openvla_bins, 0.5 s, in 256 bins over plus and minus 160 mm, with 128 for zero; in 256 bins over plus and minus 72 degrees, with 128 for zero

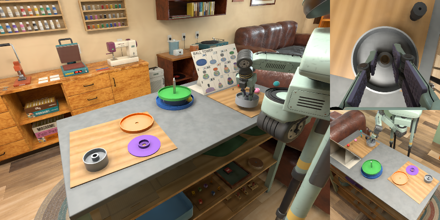R 460 -85 1007, 37 61 70, 70 31 -65, 27. Base. Camera 521, -6 -87 -48

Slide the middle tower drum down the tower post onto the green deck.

49 84 130 126 104 114 0 128 128 128
